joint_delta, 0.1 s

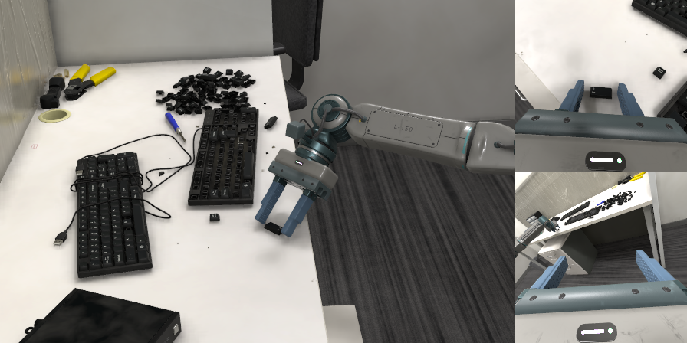R joints 2 50 100 -65 60 -44, 548 -343 952, 43 85 -30, 76 -52 -39, 110. L joints 12 36 78 -10 -78 -104, 544 686 767, 14 71 -69, 98 -19 0, 53. Torso joints 736. Camera -179 1708 1519, 53 -71 -46, -82 -58 -4

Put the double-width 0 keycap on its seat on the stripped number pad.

L501499499499499501479
